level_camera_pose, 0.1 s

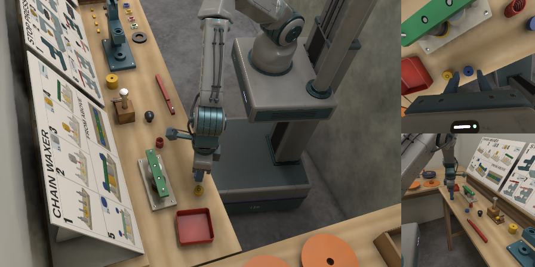R 96 956 593, 0 100 0, 7 0 100, 41. Camera 996, 8 79 60, 99 -10 0
R524739398500600500507500600041

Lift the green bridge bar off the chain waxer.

R520730397500600500533500594041
